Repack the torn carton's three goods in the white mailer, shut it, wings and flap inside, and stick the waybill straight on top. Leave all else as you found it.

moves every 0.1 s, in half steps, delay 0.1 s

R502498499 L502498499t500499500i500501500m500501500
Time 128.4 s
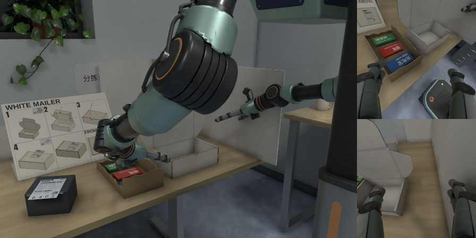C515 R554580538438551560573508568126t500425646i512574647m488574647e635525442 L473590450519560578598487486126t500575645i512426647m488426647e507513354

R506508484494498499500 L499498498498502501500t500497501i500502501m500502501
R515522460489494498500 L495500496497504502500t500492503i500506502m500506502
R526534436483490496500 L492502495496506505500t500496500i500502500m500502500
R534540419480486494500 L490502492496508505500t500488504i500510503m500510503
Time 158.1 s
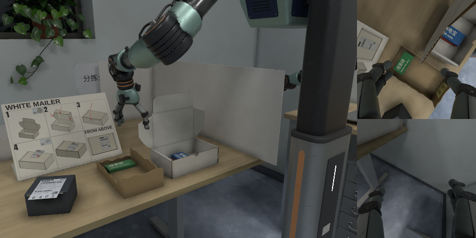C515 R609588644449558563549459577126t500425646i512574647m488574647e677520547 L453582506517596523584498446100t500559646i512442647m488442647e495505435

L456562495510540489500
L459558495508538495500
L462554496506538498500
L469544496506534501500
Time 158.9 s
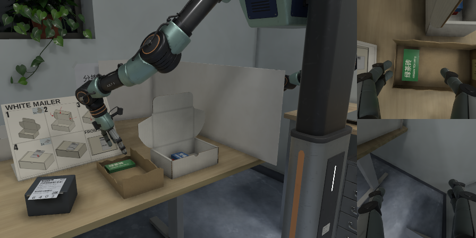C515 R609588644449558563549459577126t500425646i512574647m488574647e677520547 L441600506532593521555500416100t500559646i512442647m488442647e488510465

hold
hold
L506510501495500510500
L509524504488500522500
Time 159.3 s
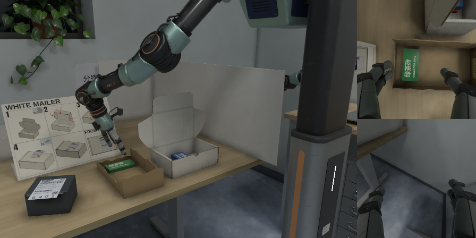C515 R609588644449558563549459577126t500425646i512574647m488574647e677519547 L441601506529594519555500416100t500559646i512442647m488442647e489511465

L516540506480500532500
L517546508478500536500
L515548509482500531500
L509548506486498523500
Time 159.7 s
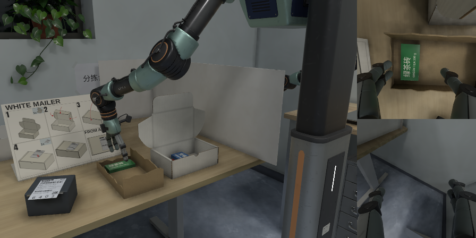C515 R609588644449558563549459577126t500425646i512574647m488574647e677520547 L444610507507600506555501416100t500559646i512442647m488442647e499518463

L506546501
L502542499499500506500
L499532498
L502524499
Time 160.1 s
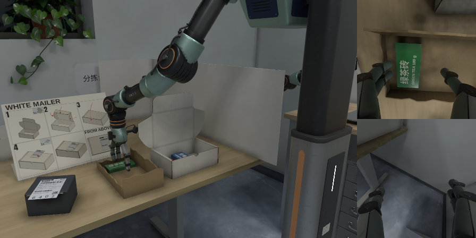C515 R609588644449558563549459577126t500425646i512574647m488574647e677520547 L444619507502600503555501416100t500559646i512442647m488442647e500519469

L502512499
hold
hold
hold
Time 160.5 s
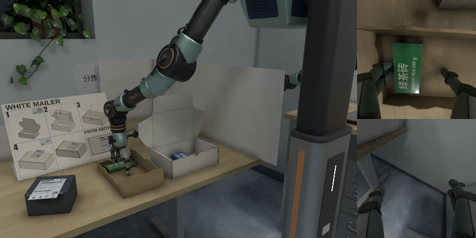C515 R609588644449558563549459577126t500425646i512574647m488574647e677520547 L444621507502600503555501416100t500559646i512442647m488442647e500519471

L502498499500500500500t500495500i500503500m500503500
Lt500487500i500511500m500511500
Lm500511500
Li500511500m500511500
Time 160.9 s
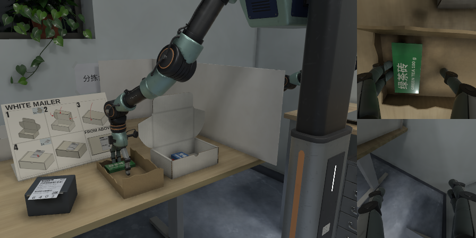C515 R609588644449558563549459577126t500425646i512574647m488574647e677520547 L444621507502600502555501416089t500554646i512447647m488447647e500519471

Lt500494500i500511500m500511500
Lt500496500i500511500m500512500
Lt500495500i500512500m500512500
Lt500493500i500512500m500512500
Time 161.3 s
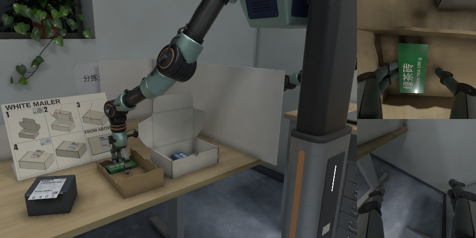C515 R609588644449558563549459577126t500425646i512574647m488574647e677520547 L444621507502600503555501416070t500547646i512460647m488460647e500519471

Lt500491500i500505500m500505500
L501500497t500490500i500505500m500505500
Li500501500m500501500
Lt500496499i500505499m500505499
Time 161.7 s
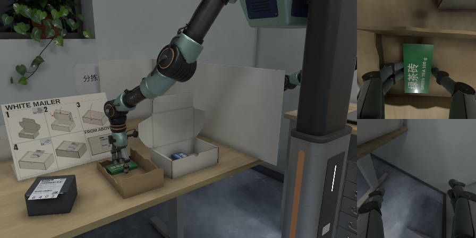C515 R609588644449558563549459577126t500425646i512574647m488574647e677520547 L444621508502600503555501416054t500538646i512467647m488467647e500519471

Lt500492498i500510498m500510498
Lt500488497i500513497m500513497
Lm500511498
Lt500484497i500513497m500513498
hold
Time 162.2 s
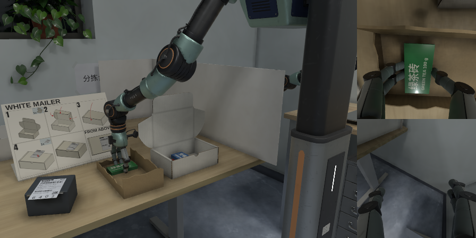C515 R609588644449558563549459577126t500425646i512574647m488574647e677520547 L444621507502600503555501416050t500537645i512470646m488470646e500519471

hold
L502496499
L502478499
L499456498
L501438497505500492500
L501430497512500481500
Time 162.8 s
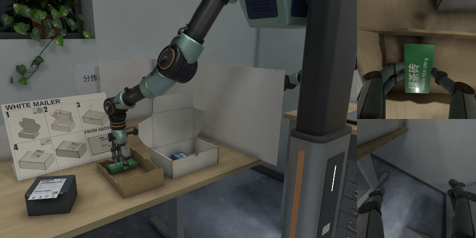C515 R609588644449558563549459577126t500425646i512574647m488574647e677520547 L444613507503600504555501416050t500537645i512470646m488470647e500519465

L497422495518500469500
L496420493521498466500
L493428481509490477500
L493436467494480494500
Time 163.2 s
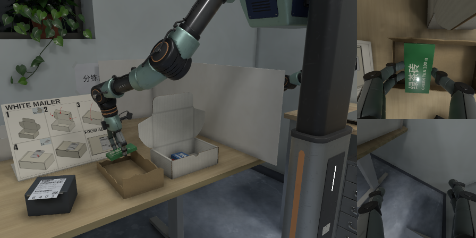C515 R609588644449558563549459577126t500425646i512574647m488574647e677520547 L443598506522596514558499418050t500537645i512470646m488470647e493513457

L502444454480472510500
L512442448472466520500
L522444448474466526500
L529444453478466528500
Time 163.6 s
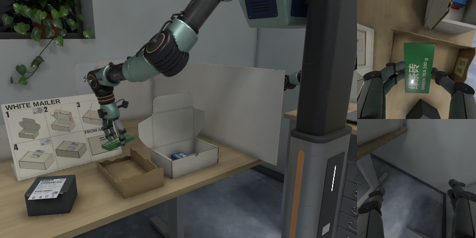C515 R609588644449558563549459577126t500425646i512574647m488574647e677519547 L444586495507600501575495434050t500537645i512470646m488470647e495508440

L537448462480464529500
L546450471485460529500
L554452477489458528500
L564454481497458528500
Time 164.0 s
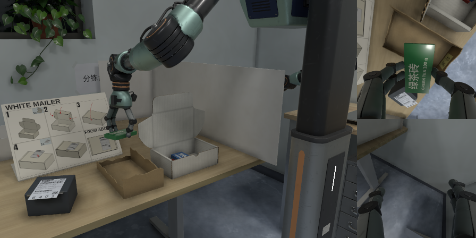C515 R609588644449558563549459577126t500425646i512574647m488574647e677520547 L451577489489599491588505454050t500537645i512470646m488470647e496500426

L571460488503458527500
L576464492511456524500
L576476504517456520500
L576488516522458517500
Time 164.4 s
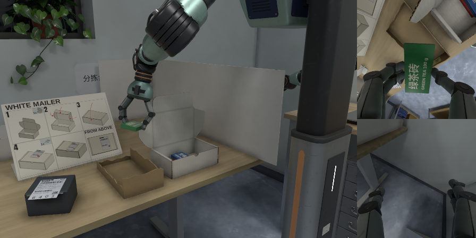C515 R609588644449558563549459577126t500425646i512574647m488574647e677520547 L467569487473596490596526487050t500537645i512470646m488470647e501495417

L577504527529460512500
L577520536533462507500
L580536544537464503500
L582548550539468499500
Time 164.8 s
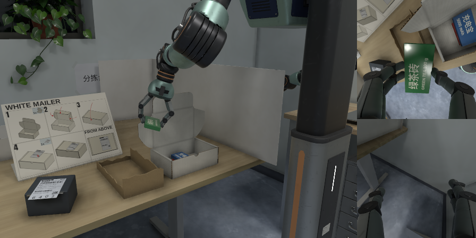C515 R609588644449558563549459577126t500425646i512574647m488574647e677520547 L481572493469595501594531517050t500537645i512470646m488470647e526508417

L580556556539472494500
L575560559539472490500
L572564565539472487500
L565560565536474486500
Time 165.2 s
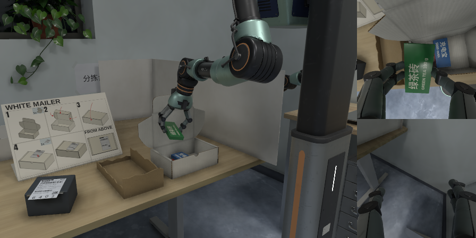C515 R609588644449558563549459577126t500425646i512574647m488574647e677520547 L498584505471593521588517545050t500537645i512470646m488470647e556515426

L551550555527480487500
L535536540520486490500
L518518522510492494500
hold
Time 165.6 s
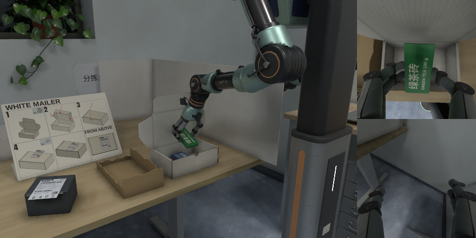C515 R609588644449558563549459577126t500425646i512574647m488574647e677520547 L508594516475591534581501558050t500537645i512470646m488470647e567517435

hold
hold
hold
hold
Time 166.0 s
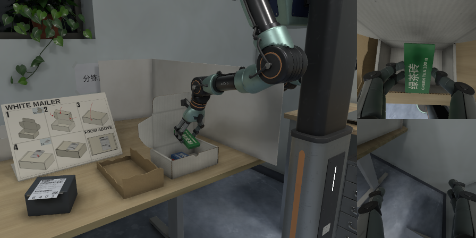C515 R609588644449558563549459577126t500425646i512574647m488574647e677520547 L508594516475591534581500558050t500537645i512470646m488470647e567517435

L499500498
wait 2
L499498498
hold
L500500500
L499510506494500494500
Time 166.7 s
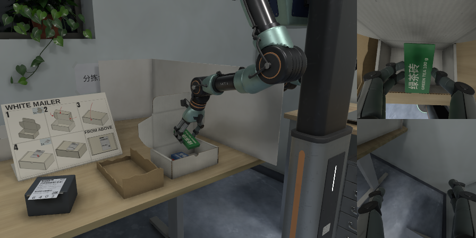C515 R609588644449558563549459577126t500425646i512574647m488574647e677520547 L508594516475591534581500558050t500537645i512470646m488470647e567517435

L496522512485500488500
L492536517478500483500
L492544517477500482500
L494546513483500487500
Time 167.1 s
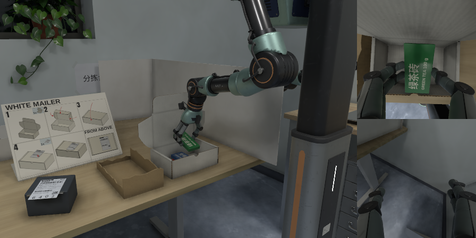C515 R609588644449558563549459577126t500425646i512574647m488574647e677520547 L508600519483596523581500558050t500537645i512470646m488470647e561523445

L495548508487500491500
L498542501492500495500
L499536498495500496500
L501528497
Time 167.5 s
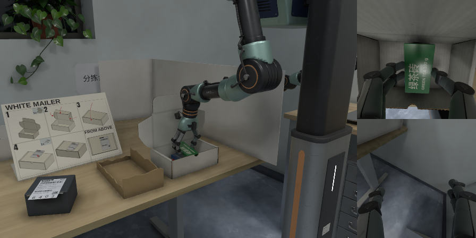C515 R609588644449558563549459577126t500425646i512574647m488574647e677520547 L507611520489598514581500558050t500537645i512470646m488470647e557526451

L499520498t500488498i500509498m500509497
L499510498t500496500i500503500m500503500
Lt500501500i500499500m500499500
Lt500502500i500498500m500498501
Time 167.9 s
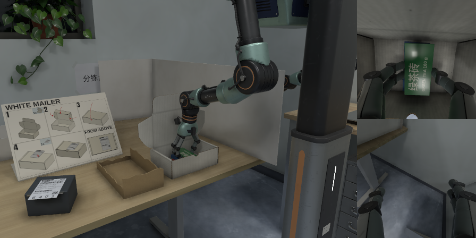C515 R609588644449558563549459577126t500425646i512574647m488574647e677520547 L507613520490598514581500558051t500538645i512470647m488470646e556527452

Lt500503500i500497500m500496501
Lt500503500i500495500m500495501
Lt500508500i500490500m500486500
Lt500506500m500489500
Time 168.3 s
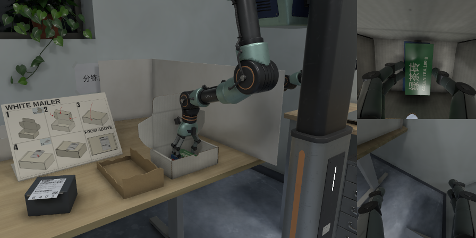C515 R609588644449558563549459577126t500425646i512574647m488574647e677520547 L507614520490598514581500558061t500542645i512465647m488465647e556527452

L500500500t500502500i500493500
Lt500498500m500498500
hold
hold
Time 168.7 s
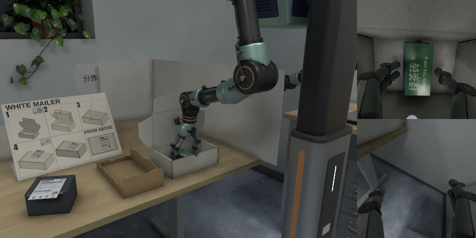C515 R609588644449558563549459577126t500425646i512574647m488574647e677520547 L507614520490598514581500558069t500544645i512458647m488457647e556527452

hold
R485488498498494497500t500503500i500499500m500499500 L502472496504500502500
R467478497497488495500t500509503i500494502m500494502 L503444493509500506500
R450466496496482493500t500503500i500497500m500497500 L506426484517500513500
R442458494492478491500t500509500i500490500m500490500 L508420479526500519500
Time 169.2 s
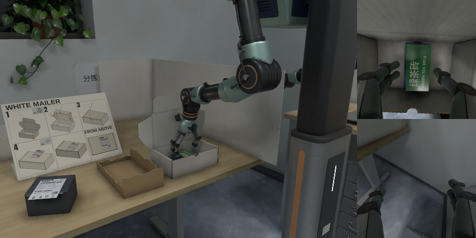C515 R604585644447560559544460580124t500430647i512571647m488571647e676520549 L507606520487597518581500558069t500544645i512458647m488457647e560524446

R435452494492474491500t500508498i500491499m500491499 L506410475533502526500t500495500i500503500m500503500
R435452494492474491500t500509499i500490499m500490499 L500404481536506531500t500497500
R433450495492474491500t500507499i500490499m500490499 L497394488537512536500t500495500i500505500m500505500
R436452496493474493500t500506500i500489500m500489500 L491390496534514535500i500502500m500502500
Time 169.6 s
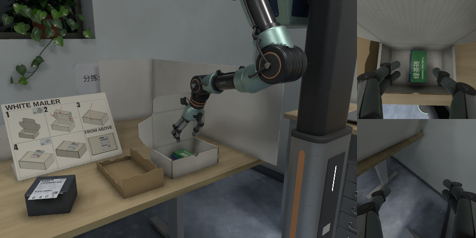C515 R589575643441568544523463590101t500440646i512558647m488558647e670522555 L507584516468584544583503555063t500541645i512461647m488460647e570512428

R434450497492474495500t500506500i500489500m500489500 L489386505535516537500t500492499i500506499m500506499
R436450496492474495500t500506500i500488500m500488500 L489388512535518537500t500495500i500505500m500505500
R437448495493474497500t500507500i500489500m500489500 L487392520534520538500t500495500i500505500m500505500
R439450494493476497500t500508500i500488500m500488500 L483398530531520537500t500496500i500508500m500508500
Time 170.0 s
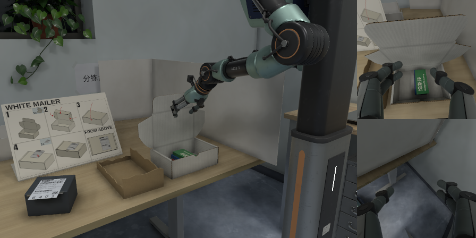C515 R577566643437572530507466594084t500446646i512547647m488547647e660524562 L505563519457564564587511547052t500535645i512465646m488465647e570501416

R437448495494476499500t500508500i500488500m500488500 L476404544527522535500t500496500i500505500m500505500
R440448495494476499500t500508500i500488500m500488500 L468420558518524531500t500492500i500508500m500509500
R441446493494476499500t500509500i500488500m500488500 L454442577504524526500t500497500i500501500m500501500
R441444493494478502500t500509500i500488500m500488500 L445464589492522517500t500495499i500504499m500505499
